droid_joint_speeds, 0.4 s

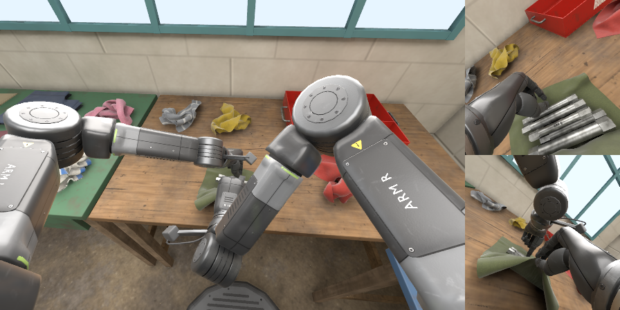R joints 100 -14 -130 120 -146 115 -30, 380 35 900, 59 -6 -80, 80 -9 59, 0, tips 16 34 124, 21 46 124, 5 44 124, -13 58 120, -27 49 109. L joints 89 26 -113 100 46 -46 87, 491 13 822, -10 -19 -98, -97 24 5, 0, tips 16 -39 124, 16 -57 126, 6 -43 74, -10 -40 66, -21 -39 59. Torso joints 285. Base. Head 4 46. Camera 96 7 1373, 66 5 -75, 7 -100 0

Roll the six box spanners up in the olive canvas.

[-0.06, -0.05, -0.13, -0.04, -0.10, 0.01, 0.07, 1.00, 0.000, 0.000, 0.000, 0.000, 0.000, 0.000, 0.000, 0.000, 0.000, 0.000, 0.000, 0.000, 0.000, 0.000, 0.000, -0.03, 0.07, 0.02, 0.16, -0.11, -0.09, 0.10, 0.99, -0.002, 0.005, 0.001, 0.000, 0.000, 0.000, 0.000, 0.000, 0.000, 0.000, 0.000, 0.000, 0.000, 0.000, 0.000, 0.000, 0.000, 0.000, 0.000, 0.00, 0.00]
